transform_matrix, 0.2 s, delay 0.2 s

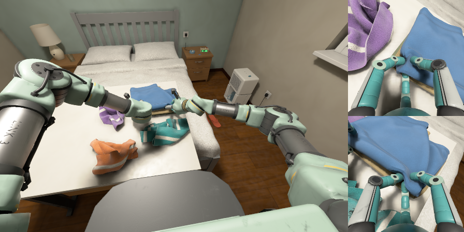R 645 -73 886, 67 41 -61, 31 -91 -27, 14, tips 0 -15 144, 15 9 144, -11 4 143. L 643 124 885, 72 25 -65, 67 -48 57, 16, tips 0 19 145, 11 -4 144, -14 -9 144. Base. Head -8 48. Camera 105 -12 1409, 66 -9 -75, -14 -99 0
right matrix: 0.668 0.313 0.675 0.645 0.010 -0.911 0.413 -0.073 0.744 -0.269 -0.612 0.886; gripper: 0.014; thumb: 0.000 -0.015 0.144; index: 0.015 0.009 0.144; middle: -0.011 0.004 0.143
left matrix: 0.170 0.673 0.720 0.643 0.844 -0.476 0.247 0.124 0.509 0.565 -0.649 0.885; gripper: 0.016; thumb: 0.000 0.019 0.145; index: 0.011 -0.004 0.144; middle: -0.014 -0.009 0.144
base: 0.000 0.000 0.000
head: -0.141 0.836

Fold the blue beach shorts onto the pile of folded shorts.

right matrix: 0.673 0.312 0.671 0.645 0.009 -0.910 0.414 -0.072 0.740 -0.273 -0.615 0.887; gripper: 0.055; thumb: 0.000 -0.034 0.147; index: 0.029 0.017 0.147; middle: -0.033 0.019 0.147
left matrix: 0.170 0.674 0.719 0.642 0.844 -0.476 0.247 0.124 0.508 0.565 -0.650 0.886; gripper: 0.058; thumb: 0.000 0.034 0.147; index: 0.029 -0.016 0.147; middle: -0.038 -0.022 0.147
head: -0.142 0.836
